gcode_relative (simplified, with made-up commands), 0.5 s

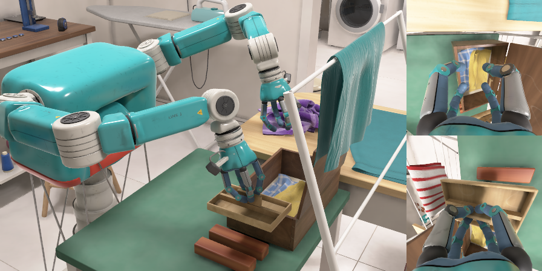R 628 -129 155, 37 -1 -93, -64 72 -26, 9, tips 0 -10 122, 11 0 122, 0 11 122, -11 0 122. L 565 195 187, 35 -2 -94, 68 70 24, 44, tips 0 29 123, 29 0 123, 0 -29 123, -29 0 123. Base. Camera 1025 -934 737, -48 76 -44, 85 53 -1

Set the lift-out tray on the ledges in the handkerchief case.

T1 G91 G1 X1.2 Y90.9 Z-5.5 A0.0 B0.0 C0.0 S0.0
T2 G91 G1 X0.0 Y0.0 Z0.0 A0.0 B0.0 C0.0 S44.3
